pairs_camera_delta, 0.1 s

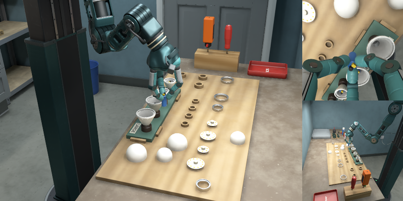R 39 -18 1100, 4 88 46, -95 -11 28, 11, tips 0 -14 152, 12 7 152, -12 7 151. Base. Camera 642, -3 -88 -47

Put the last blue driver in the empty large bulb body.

position x=-41 y=+4 z=-12 rotation rx=+0.4 ry=+5.1 rz=+3.3 grip=-11 thumb thumb_x=+0 thumb_y=+7 thumb_z=-3 index index_x=-10 index_y=-6 index_z=-5 middle middle_x=+8 middle_y=-5 middle_z=-4 | base forward=+0 left=+0 turn_left=+0.0
